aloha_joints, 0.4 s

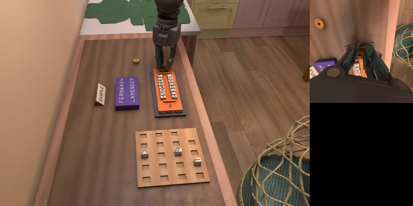R joints 118 33 54 108 -73 -65 -16, 707 -105 60, 1 0 -100, -98 17 -1, 21. Torso joints 527. Camera 630 606 555, 11 -71 -70, -99 -16 1
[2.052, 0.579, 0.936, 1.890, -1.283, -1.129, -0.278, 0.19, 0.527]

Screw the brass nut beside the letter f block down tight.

[2.117, 0.534, 0.852, 1.909, -1.224, -1.058, 0.548, 0.10, 0.528]
